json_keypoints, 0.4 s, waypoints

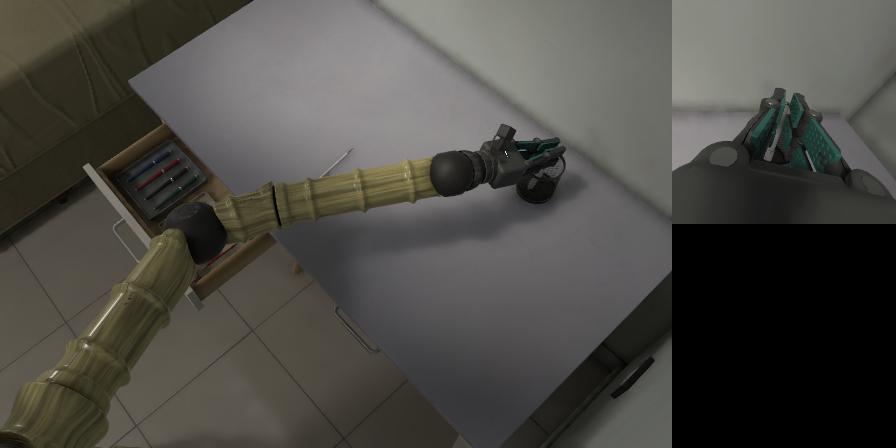R 783 -998 882, 40 -88 -26, -91 -42 0, 9. Camera 46 -698 1916, 48 10 -87, 7 -100 -7
{"arm": {"points": [734.8, -892.9, 913.2, 796.6, -992.2, 882.4, 769.8, -1004.5, 882.4]}}

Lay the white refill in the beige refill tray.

{"arm": {"points": [735.4, -892.4, 913.0, 803.6, -988.7, 882.2, 764.0, -1006.9, 882.2]}}
